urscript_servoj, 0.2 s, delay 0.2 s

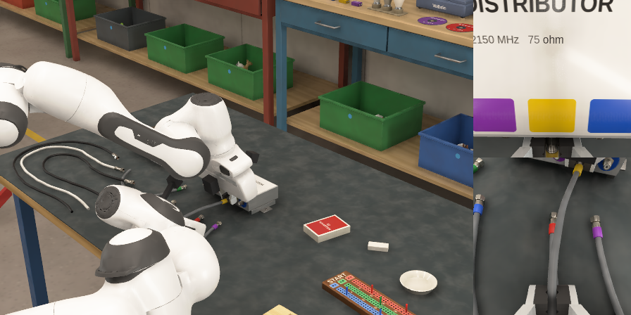R joints 162 -82 -106 97 -138 46 -103, 655 126 36, 69 40 -60, 50 -86 0, 6. L joints 28 50 -18 75 10 46 22, 818 177 38, 20 6 -98, 21 -98 -1, 11. Camera 48 -1336 968, 42 80 -44, 88 -48 -3
servoj([2.8302, -1.4266, -1.8475, 1.7008, -2.4016, 0.8062, -1.7984]) # right
rq_move(235) # right
servoj([0.4823, 0.8728, -0.3167, 1.3146, 0.1789, 0.8094, 0.3901]) # left
rq_move(221) # left

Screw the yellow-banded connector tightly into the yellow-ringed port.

servoj([2.8290, -1.4270, -1.8483, 1.6992, -2.4067, 0.8045, -1.7957]) # right
rq_move(244) # right
servoj([0.6001, 1.0977, -0.4838, 0.9517, -0.0666, 1.2007, 0.5396]) # left
rq_move(173) # left
